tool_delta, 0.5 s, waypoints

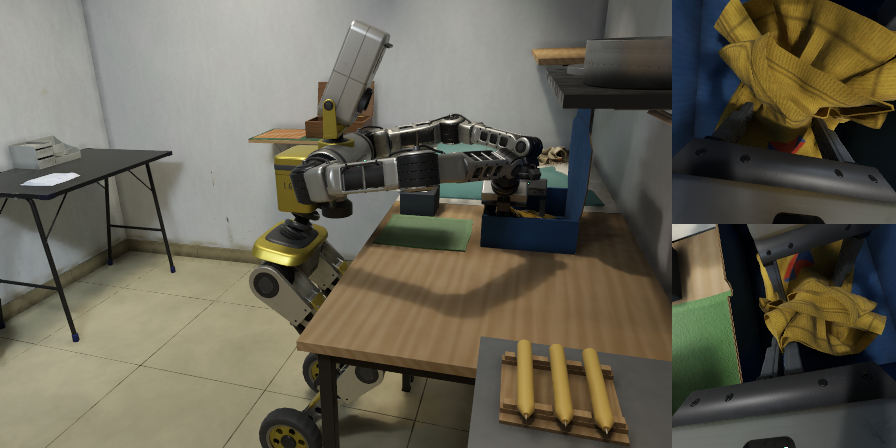R 437 481 1336, 18 84 52, 95 0 -32, 4. L 517 519 1400, -7 97 -24, -95 1 30, 83. Base. Camera 1307, -1 34 94, 100 4 0

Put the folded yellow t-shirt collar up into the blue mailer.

R499494501500500500496 L501497502500496500519 B500500500
